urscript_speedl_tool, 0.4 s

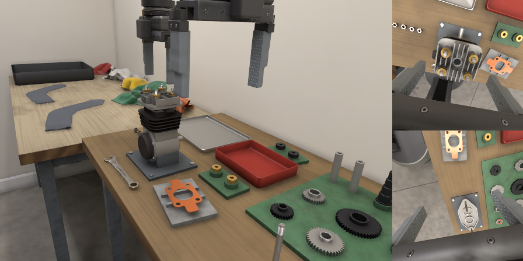R 36 73 355, 0 100 0, 84 0 55, 110. L -79 115 627, 0 100 0, 55 0 -84, 102. Base. Camera 339, 1 37 93, 100 -3 0

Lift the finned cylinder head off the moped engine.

speedl(in_tool([0.000, 0.000, 0.000, 0.00, 0.00, 0.00]), a=5) # right
rq_move(0) # right
speedl(in_tool([0.000, 0.001, 0.094, 0.02, 0.02, 0.00]), a=5) # left
rq_move(18) # left
set_base([0.000, 0.000, 0.000])
